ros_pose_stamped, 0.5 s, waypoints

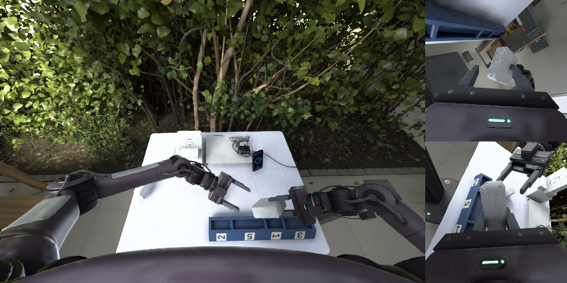R 299 -231 203, 13 75 -65, 85 25 47, 37. L 330 -116 189, -35 -87 -34, 65 -49 59, 77. Base. Camera 130 -3 804, 62 0 -78, 0 -100 0
right_pose: {position: {x: 0.2990, y: -0.2311, z: 0.2031}, orientation: {x: -0.469, y: -0.777, z: -0.392, w: 0.153}}
right_gripper: {position: 0.0368}
left_pose: {position: {x: 0.3300, y: -0.1165, z: 0.1891}, orientation: {x: 0.790, y: 0.210, z: -0.344, w: 0.462}}
left_gripper: {position: 0.0770}
base: {forward: 0.0000, left: 0.0000, turn_left: 0.000}

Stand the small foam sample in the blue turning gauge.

right_pose: {position: {x: 0.2795, y: -0.3174, z: 0.1528}, orientation: {x: -0.627, y: -0.760, z: -0.140, w: 0.097}}
right_gripper: {position: 0.0308}
left_pose: {position: {x: 0.3576, y: -0.0794, z: 0.1271}, orientation: {x: 0.885, y: 0.338, z: -0.250, w: 0.201}}
base: {forward: -0.0002, left: 0.0002, turn_left: 0.000}
